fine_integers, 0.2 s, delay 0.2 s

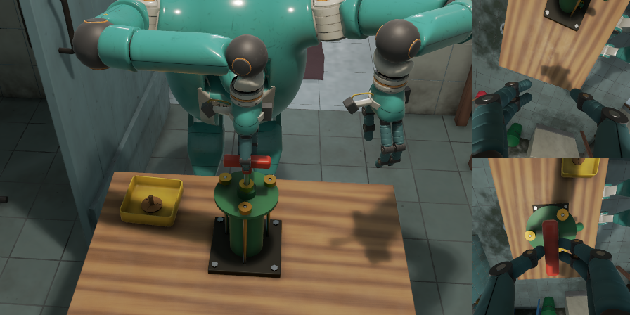R 504 11 279, 0 1 -100, -100 10 0, 18, tips 0 -17 144, 12 18 145, -12 18 146. L 504 264 302, 0 1 -100, -98 -21 0, 60, tips 0 39 145, 12 -38 147, -12 -38 146. Base. Camera 1347 -26 1049, -74 1 -67, 3 100 -1
50397,1118,27863,-21113,23233,108,1811,0,-1742,14381,1151,1778,14548,-1152,1779,14550,50417,26386,30204,-24375,19705,31,5999,0,3875,14526,1152,-3845,14653,-1151,-3825,14647,0,0,0

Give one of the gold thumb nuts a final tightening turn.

50429,1119,29157,-21111,23229,80,4196,0,-3303,14460,1151,3253,14619,-1152,3253,14621,50422,26392,30161,-24377,19707,37,5979,0,3816,14538,1151,-3835,14660,-1152,-3835,14639,10,8,2
